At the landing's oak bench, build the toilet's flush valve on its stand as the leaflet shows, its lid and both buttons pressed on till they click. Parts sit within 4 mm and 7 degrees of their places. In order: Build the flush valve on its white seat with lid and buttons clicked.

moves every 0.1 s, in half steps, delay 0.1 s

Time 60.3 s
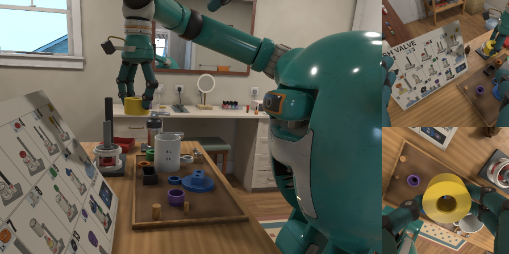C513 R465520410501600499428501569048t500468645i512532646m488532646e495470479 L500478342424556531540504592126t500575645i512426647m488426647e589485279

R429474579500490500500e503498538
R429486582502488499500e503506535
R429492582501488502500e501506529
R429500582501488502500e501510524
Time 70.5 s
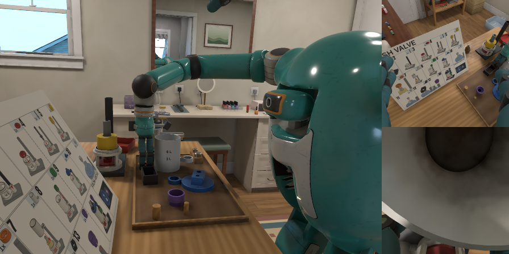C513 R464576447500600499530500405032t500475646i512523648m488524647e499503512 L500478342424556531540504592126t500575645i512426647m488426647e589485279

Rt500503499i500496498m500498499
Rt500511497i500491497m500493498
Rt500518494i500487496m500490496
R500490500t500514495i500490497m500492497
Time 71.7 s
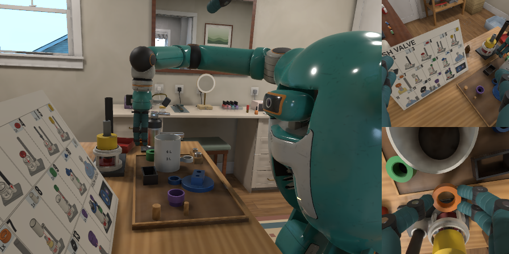C513 R463554443499600499501499400029t500477645i512523647m488522646e498493510 L500478342424556531540504592126t500575645i512426647m488426647e589485279

R491464484499538498500
R488468487500538500500
R488470487500536500500
R489472488500536500500
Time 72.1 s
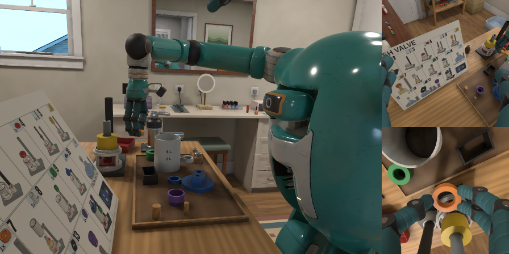C513 R461547440500600499474499404029t500477645i512523647m488522646e497490506 L500478342424556531540504592126t500575645i512426647m488426647e589485279

R487472489500536500500
R486472491500538500500
R487474489500538500500e497482482
R486474491500536500500e497480482
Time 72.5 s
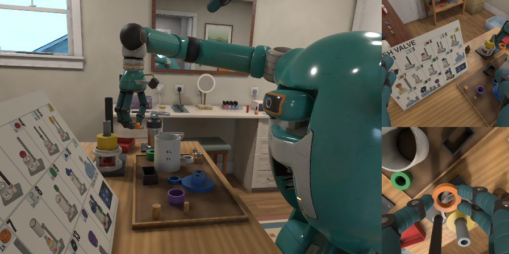C513 R458541438500600499448499415029t500477645i512523647m488522646e496487503 L500478342424556531540504592126t500575645i512426647m488426647e589485279

R484474492500536500500
R485478493500536500500
R485476493500536500500
R484476495500538500500
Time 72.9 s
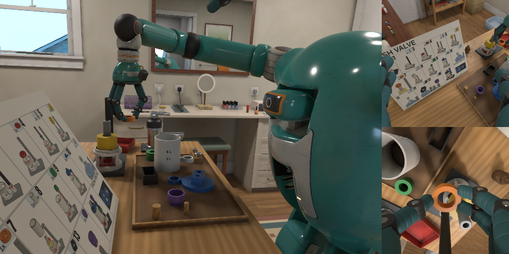C513 R455535437500600499427500432029t500477645i512523647m488522646e495484499 L500478342424556531540504592126t500575645i512426647m488426647e589485279

R485478496500538500500
R483478497500536500500
R483478497500536500500
R484478499500538500500
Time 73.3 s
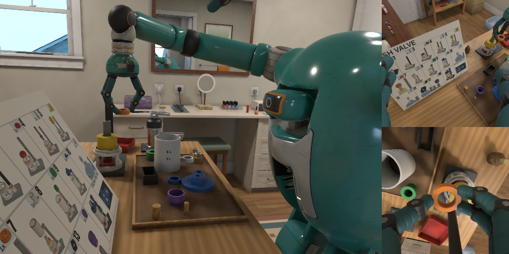C513 R451531436501600499411500455029t500477645i512523647m488522646e495482496 L500478342424556531540504592126t500575645i512426647m488426647e589485279

R484480502501536502500
R484480502501536502500
R483482500500536500500e501484487
R484484502500536500500
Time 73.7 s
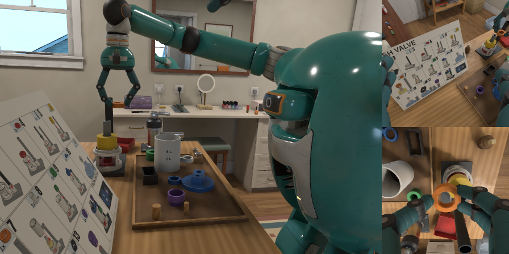C513 R448526436501600499402500481029t500477645i512523647m488522646e494480494 L500478342424556531540504592126t500575645i512426647m488426647e589485279

R482482503498536501500
R484484505500538500500
R485486506500538500500
R485488506500536500500
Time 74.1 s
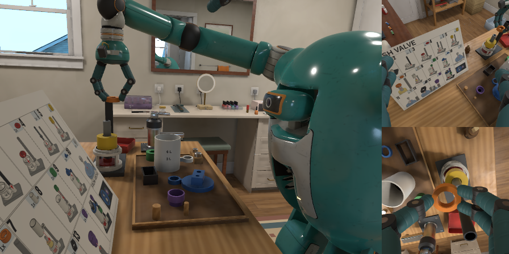C513 R444523437501600499400501509029t500477645i512523647m488522646e494478491 L500478342424556531540504592126t500575645i512426647m488426647e589485279

R484488509500536500500
R486490508500536500500
R486494508501536502500
R487496509501536502500
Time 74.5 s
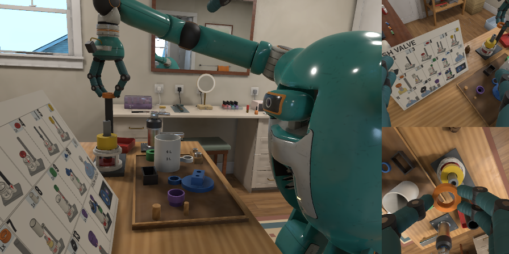C513 R441521439500600499406501535029t500477645i512523647m488522646e494477490 L500478342424556531540504592126t500575645i512426647m488426647e589485279

R488498511500536500500
R490502510500530500500
R495510506500520500500e501498502
R497510502500512500500
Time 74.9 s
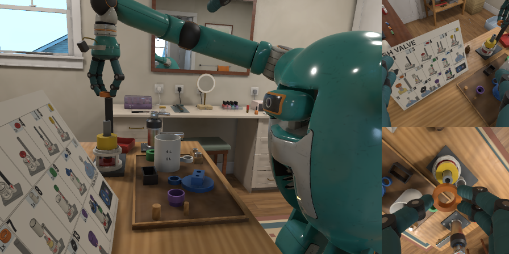C513 R439522441501600499416501555029t500477645i512523647m488522646e494477490 L500478342424556531540504592126t500575645i512426647m488426647e589485279

hold
hold
hold
hold
R500516503
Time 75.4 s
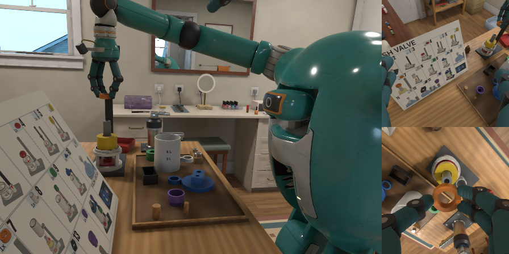C513 R439522441501600499418501557029t500477645i512523647m488522646e494477490 L500478342424556531540504592126t500575645i512426647m488426647e589485279

R498536504498500501500
R498552504
R498556501
R500552500
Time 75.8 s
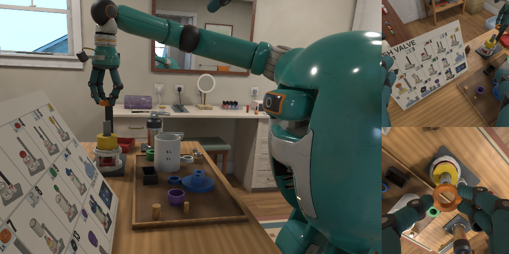C513 R439530442500600498418501557029t500477645i512523647m488522646e494482492 L500478342424556531540504592126t500575645i512426647m488426647e589485279

R502544499
R502530499
R500522500
R500520500
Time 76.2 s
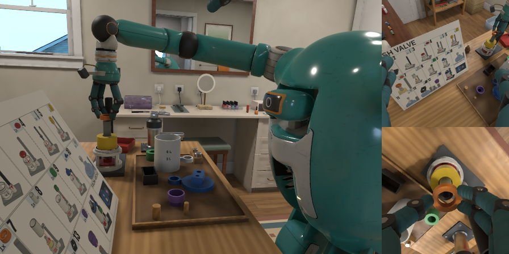C513 R439539441500600499418501557029t500477645i512523647m488522646e493486493 L500478342424556531540504592126t500575645i512426647m488426647e589485279

R500528500
R500536500e500510503
R500538500
R500528500
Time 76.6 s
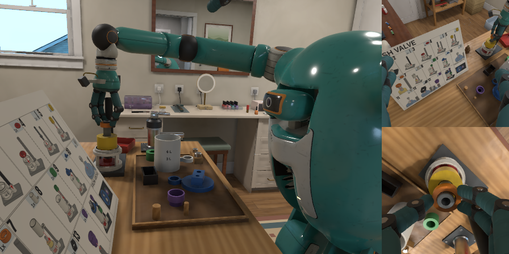C513 R439545441500600499418501557029t500477645i512523647m488522646e493488494 L500478342424556531540504592126t500575645i512426647m488426647e589485279

R500520500
R500510500
hold
hold
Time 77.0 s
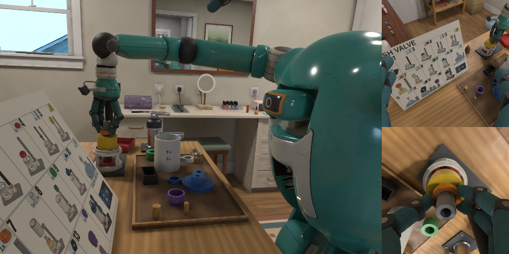C513 R439549441500600498418501557029t500477645i512523647m488522646e493490494 L500478342424556531540504592126t500575645i512426647m488426647e589485279

hold
Rt500506498i500495499m500495499
Rt500501500i500499500m500499500
Rt500499500i500501500m500502500
R500496500t500498500i500503500m500503500
R500480500t500497500i500504500m500504500
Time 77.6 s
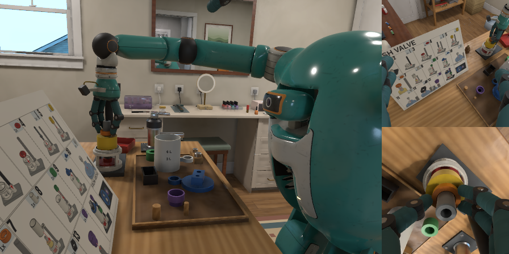C513 R439549441500600498418501557033t500474645i512525647m488524646e493489494 L500478342424556531540504592126t500575645i512426647m488426647e589485279

R502458499t500492500i500509500m500508500
R505432496498504501500t500484500i500515500m500515500
R511414492498508501500t500478500i500521500m500522500
R527408486500512503500t500479500i500521500m500521500
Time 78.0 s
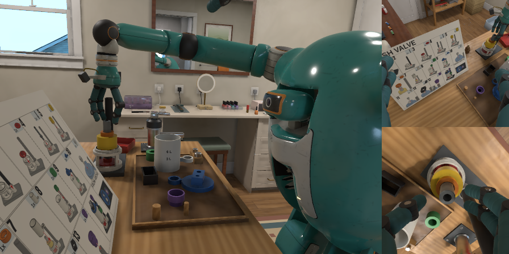C513 R440535441499600498420501559064t500459646i512539647m488539647e494484494 L500478342424556531540504592126t500575645i512426647m488426647e589485279

R543412481499518506500i500514499e516448515
R564428483496526508500
R583448489495530506500m500503500
R596470499493532508500
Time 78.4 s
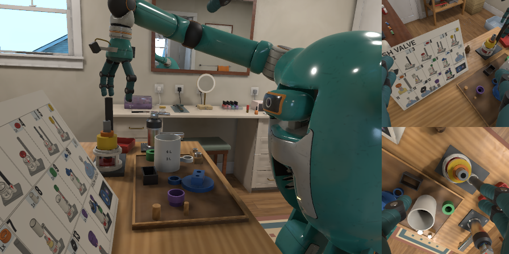C513 R453520437493600496431498573090t500446646i512553647m488553647e498474500 L500478342424556531540504592126t500575645i512426647m488426647e589485279

R599488510493534508500
R597508521493534508500e537486567
R592526531492534506500e541492569
R578548539492532506500
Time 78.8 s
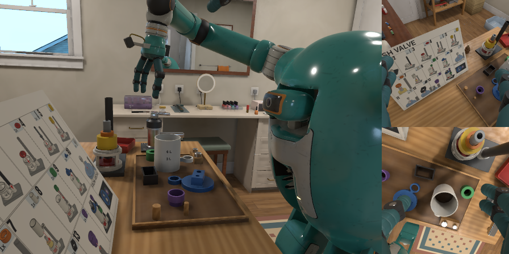C513 R473520441484599494452497588091t500446646i512553646m488553647e506471515 L500478342424556531540504591126t500575645i512426647m488426647e589485279

R560570541491526504500
R538584532492520503500
R520586520497514502500
R510574510
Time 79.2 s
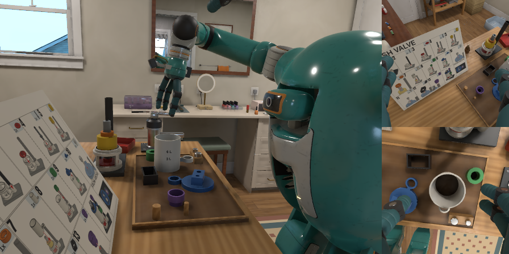C513 R482537447480598493467500594091t500446646i512553646m488553647e511477524 L500478342424556531540504592126t500575645i512426647m488426647e589485279

R504550505
R501524502
R500508500
hold
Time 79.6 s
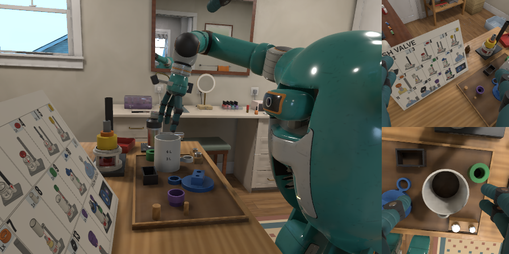C513 R483544448480598493467500594091t500446646i512553646m488553647e511480525 L500478342424556531540504592126t500575645i512426647m488426647e589485279

hold
R498516501
R500532500
R500542500499502498500e494512499
R500544500
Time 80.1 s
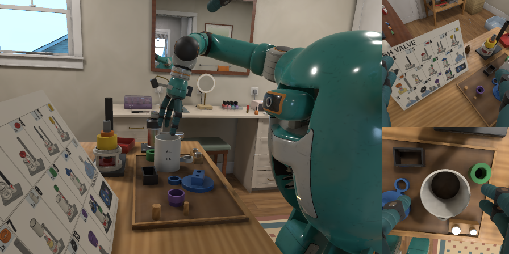C513 R483548448480598493467500594091t500446646i512553646m488553647e510482525 L500478342424556531540504592126t500575645i512426647m488426647e589485279

R500544500500500500500
R500536500
R500528500
R500518500
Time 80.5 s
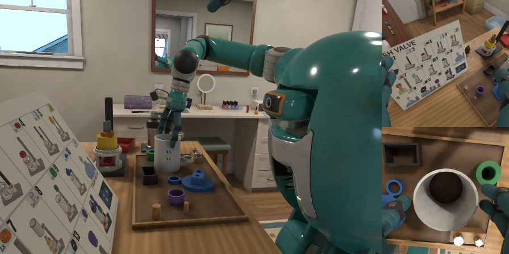C513 R483557448480598493468500595091t500446646i512553646m488553647e508485524 L500478342424556531540504592126t500575645i512426647m488426647e589485279

R500510500
hold
hold
hold
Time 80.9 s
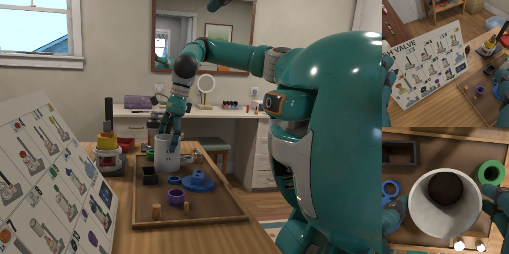C513 R483559448480598493468500595091t500446646i512553646m488553647e508486524 L500478342424556531540504592126t500575645i512426647m488426647e589485279

Rt500507500i500494500m500496500
hold
Rt500505500i500494500m500496500
Ri500494500m500496500
Rt500496500i500495500m500496500
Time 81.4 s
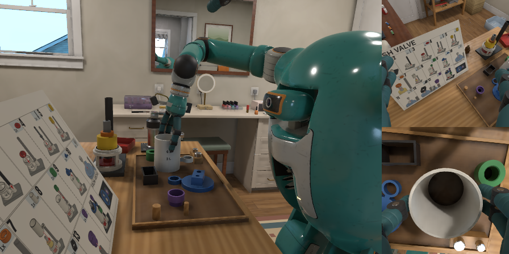C513 R483559448480598493468500595079t500451646i512546646m488548647e508486524 L500478342424556531540504592126t500575645i512426647m488426647e589485279

Ri500499500m500495500
Rm500495500
Rm500495500
Rt500503500i500499500m500499500
Rt500510500i500494500m500495500
